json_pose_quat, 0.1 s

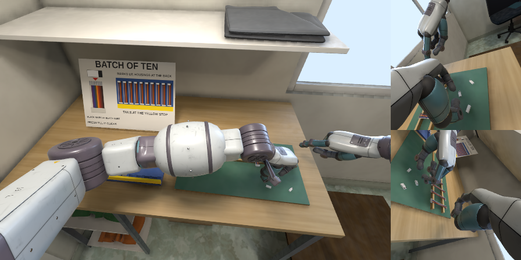R 616 -469 90, 41 -10 -91, 57 80 17, 0, tips 44 96 117, 40 136 149, 8 49 80. L 551 -282 39, 2 -6 -100, -38 92 -6, 10, tips 24 -37 134, 26 -79 135, 9 -55 93. Base. Head 0 46. Camera 203 -1 631, 70 0 -72, 0 -100 0
{"right": {"position": [0.616, -0.469, 0.090], "rotation": [0.216, 0.315, 0.924, 0.021], "gripper": 0.000, "thumb": [0.044, 0.096, 0.117], "index": [0.040, 0.136, 0.149], "middle": [0.008, 0.049, 0.080]}, "left": {"position": [0.551, -0.282, 0.039], "rotation": [0.004, -0.196, 0.980, -0.030], "gripper": 0.010, "thumb": [0.024, -0.037, 0.134], "index": [0.026, -0.079, 0.135], "middle": [0.009, -0.055, 0.093]}, "base": [0.000, 0.000, 0.000], "head": [-0.001, 0.798]}

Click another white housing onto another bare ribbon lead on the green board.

{"right": {"position": [0.616, -0.468, 0.090], "thumb": [0.045, 0.096, 0.118], "index": [0.040, 0.135, 0.150]}, "left": {"position": [0.550, -0.293, 0.023], "rotation": [0.011, -0.205, 0.978, -0.036], "gripper": 0.009}}
